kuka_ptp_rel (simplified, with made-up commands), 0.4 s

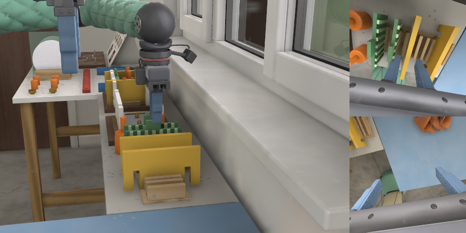R joints -15 126 23 118 122 -78 37, 617 -409 338, 0 0 -100, 0 -100 0, 110. L joints 93 18 -91 92 -87 90 -105, 779 -103 143, -1 0 -100, 2 -100 0, 30. Torso joints 557. Base. Camera 650 -1040 445, 17 94 -31, 98 -18 0

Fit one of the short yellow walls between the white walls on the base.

L: PTP_REL {A1 -0.13, A2 -0.26, A3 -0.04, A4 -0.16, A5 -0.19, A6 -0.16, A7 -0.62}
